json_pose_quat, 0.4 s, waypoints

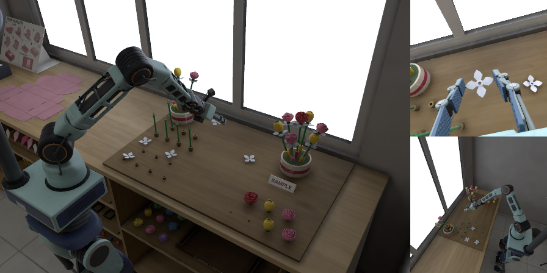R 685 -180 183, 70 0 -72, 2 -100 1, 62. Base. Camera -507 -971 1152, 65 47 -60, 56 -83 -3
{"arm": {"position": [0.685, -0.180, 0.183], "rotation": [0.002, 0.926, 0.012, 0.377], "gripper": 0.062}, "base": [0.000, 0.000, 0.000]}

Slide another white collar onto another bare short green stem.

{"arm": {"position": [0.626, -0.107, 0.205], "rotation": [-0.031, 0.922, 0.087, 0.377], "gripper": 0.059}}
